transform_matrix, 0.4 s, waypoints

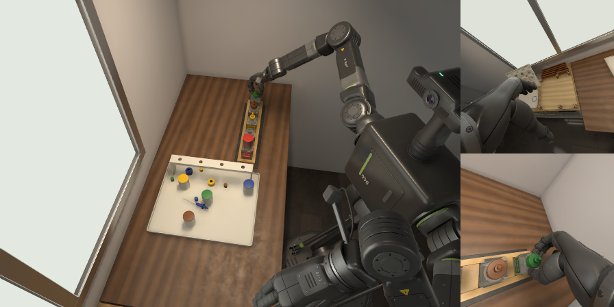R 160 -761 122, -1 3 -100, 44 -90 -3, 28, tips 15 24 125, 24 68 125, 6 65 125, -10 40 66, -21 39 59. L 478 234 561, 0 0 -100, -100 0 0, 96, tips 15 12 123, 21 -106 124, 4 -106 125, -13 -107 122, -28 -104 102. Base. Camera 618 339 1154, -17 -59 -79, -96 28 0
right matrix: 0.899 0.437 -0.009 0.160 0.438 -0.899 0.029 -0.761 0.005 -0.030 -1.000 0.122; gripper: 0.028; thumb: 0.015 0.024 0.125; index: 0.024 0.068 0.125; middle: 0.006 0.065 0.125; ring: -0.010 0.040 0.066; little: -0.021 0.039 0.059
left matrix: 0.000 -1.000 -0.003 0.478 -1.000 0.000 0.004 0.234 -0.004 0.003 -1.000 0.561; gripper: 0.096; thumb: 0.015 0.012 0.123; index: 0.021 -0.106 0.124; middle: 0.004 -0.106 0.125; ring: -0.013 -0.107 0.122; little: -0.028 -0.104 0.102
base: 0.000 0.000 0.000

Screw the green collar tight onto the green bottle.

right matrix: 0.940 0.340 -0.005 0.161 0.340 -0.940 0.032 -0.761 0.006 -0.031 -0.999 0.122; gripper: 0.010; thumb: 0.016 0.036 0.122; index: 0.023 0.061 0.124; middle: 0.006 0.059 0.123; ring: -0.010 0.040 0.062; little: -0.020 0.039 0.055
left matrix: 0.000 -1.000 -0.001 0.477 -1.000 0.000 0.001 0.234 -0.001 0.001 -1.000 0.561
